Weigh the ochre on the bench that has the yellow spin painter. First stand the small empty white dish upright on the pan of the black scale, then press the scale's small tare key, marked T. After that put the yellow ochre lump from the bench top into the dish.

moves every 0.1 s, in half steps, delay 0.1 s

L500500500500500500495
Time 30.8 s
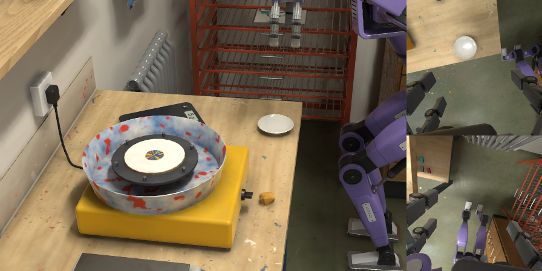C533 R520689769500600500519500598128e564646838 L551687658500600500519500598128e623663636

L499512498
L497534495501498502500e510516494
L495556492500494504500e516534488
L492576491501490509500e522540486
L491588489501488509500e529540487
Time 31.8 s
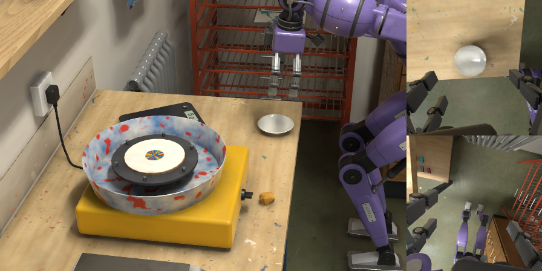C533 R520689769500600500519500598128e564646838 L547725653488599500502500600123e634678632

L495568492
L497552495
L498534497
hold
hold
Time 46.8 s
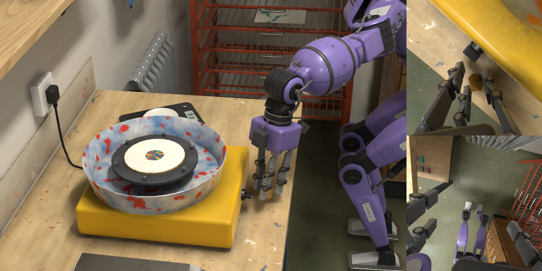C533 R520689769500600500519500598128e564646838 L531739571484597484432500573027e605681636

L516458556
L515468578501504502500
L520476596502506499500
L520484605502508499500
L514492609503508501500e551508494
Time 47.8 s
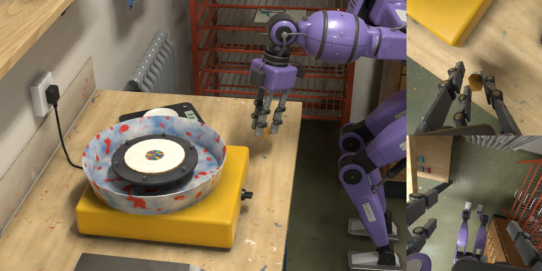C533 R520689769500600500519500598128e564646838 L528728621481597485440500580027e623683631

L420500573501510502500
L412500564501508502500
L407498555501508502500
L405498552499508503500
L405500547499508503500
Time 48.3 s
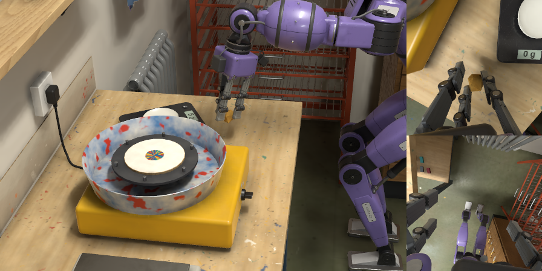C533 R520689769500600500519500598128e564646838 L506728636479597487446500584027e605678636

L404500546499506503500
L403500544499506503500
L404500546
L404502546498504501500e411492572
L409508543e414502577
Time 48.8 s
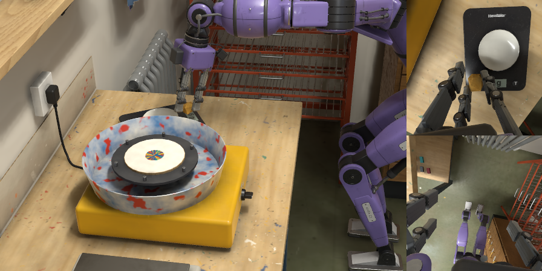C533 R520689769500600500519500598128e564646838 L480728649478597488451500587027e580670651

L419516536
L435514528
L455516519
L476508508
L494502501
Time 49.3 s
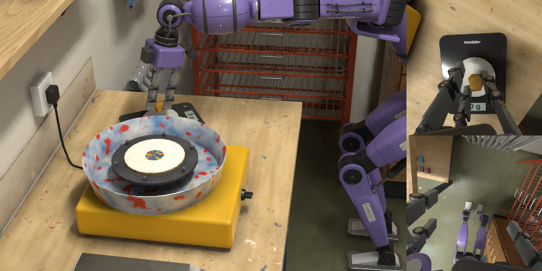C533 R520689769500600500519500598128e564646838 L462732657478597488452500588027e560672671

hold
hold
L497514499
L493526497
L495530496
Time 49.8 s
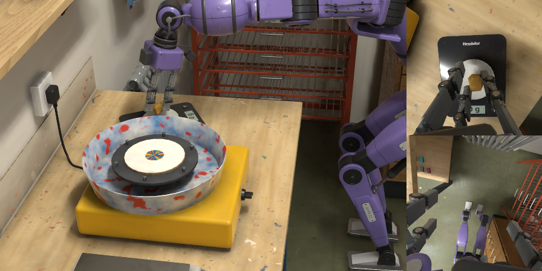C533 R520689769500600500519500598128e564646838 L461734657478597488452500588027e559673672

L498524497
L500518500
L500512500
L500506500
hold
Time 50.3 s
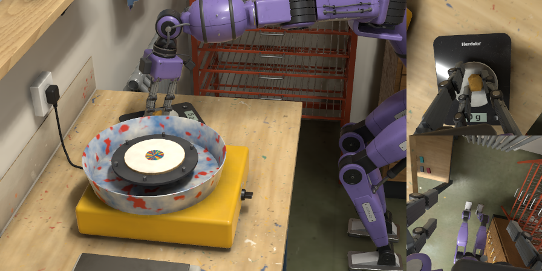C533 R520689769500600500519500598128e564646838 L460739657478597487452500588027e558676672

hold
L500502500500500500517
hold
hold
hold
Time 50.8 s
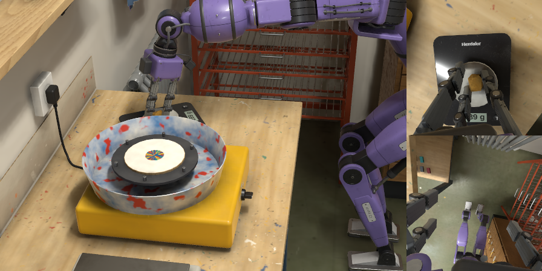C533 R520689769500600500519500598128e564646838 L460739657478597487452500588027e558675672

hold
hold
L500488500
L504472502
L510450505
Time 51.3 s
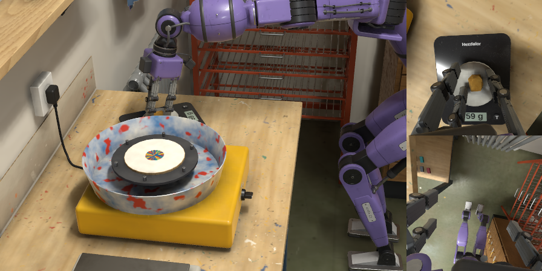C533 R520689769500600500519500598128e564646838 L461736657477597487452500588044e559674672

L521432508
L535424514
L550426521
L557438523
L556450522
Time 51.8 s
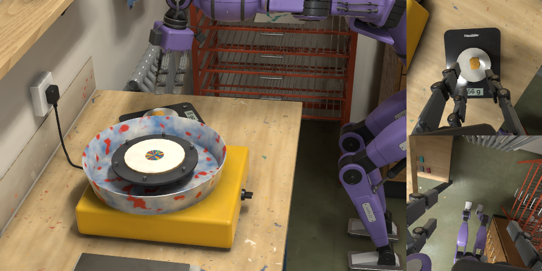C533 R520689769500600500519500598128e564646838 L470719661477596487452500588044e566667665

L548462520
L537474515
L522484510
L509494504
hold
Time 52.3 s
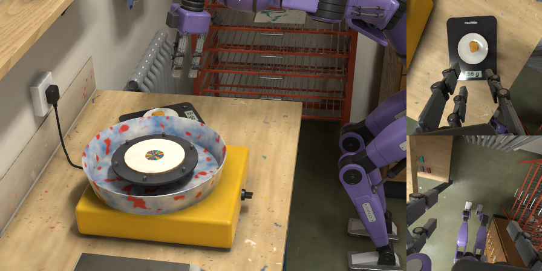C533 R520689769500600500519500598128e564646838 L480710665477596487452500588044e576665657

L500502500
hold
hold
hold
hold
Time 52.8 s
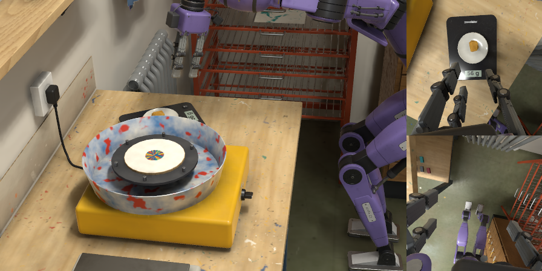C533 R520689769500600500519500598128e564646838 L480711665478597487452500588044e575664657

hold
hold
hold
hold
hold
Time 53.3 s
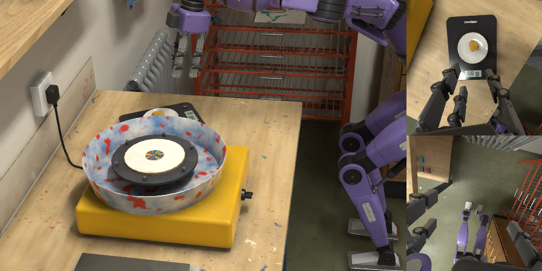C533 R520689769500600500519500598128e564646838 L480711665478597487452500588044e575664657

done
